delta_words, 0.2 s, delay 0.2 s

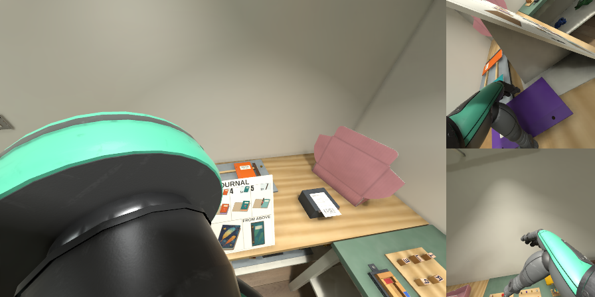R 546 -26 -247, 34 60 73, 94 -24 -24, 96, tips 15 -12 123, 21 106 124, 4 106 125, -13 107 122, -28 104 102. L -238 661 361, -1 100 9, -96 1 -28, 96, tips 15 17 121, 21 -106 124, 4 -110 124, -12 -111 120, -27 -104 102. Base. Head 58 38. Camera 695, 0 62 79, 100 0 0

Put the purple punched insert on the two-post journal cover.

R right 0 L right 4 down 12 near 3 ccw 2t500499500i500496498m500500500r500500500l500498499 B500500500 E499500
